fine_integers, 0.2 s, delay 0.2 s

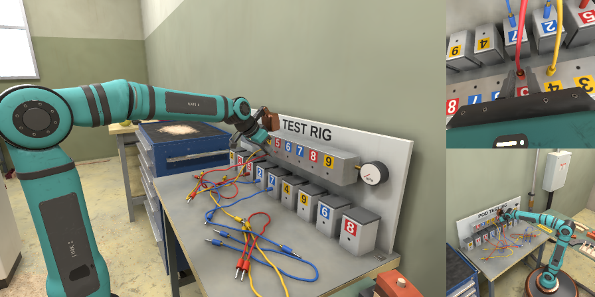R 705 -94 194, 61 -23 -76, 35 94 0, 22. Camera -60 -607 479, 68 68 -28, 70 -71 -2
70493,-9420,19443,4352,24045,-1648,2237

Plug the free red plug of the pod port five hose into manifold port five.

68357,-8586,19324,4368,24137,-1633,2237
